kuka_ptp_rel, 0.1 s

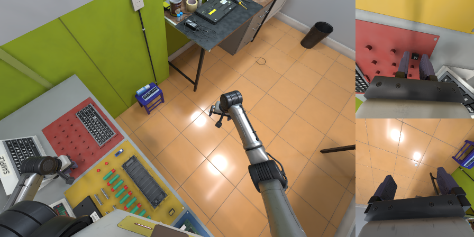R joints 37 14 -42 73 33 -95 33, 565 -139 59, 0 0 -100, 0 100 0, 94. L joints -53 29 37 114 47 -78 42, 94 547 32, 0 0 -100, -86 51 0, 26. Torso joints 452. Camera 214 14 772, 35 9 -93, 26 -97 0

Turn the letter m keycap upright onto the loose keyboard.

L: PTP_REL {A1 0.13, A2 -0.04, A3 -0.20, A4 -0.29, A5 -0.13, A6 0.21, A7 -0.11}
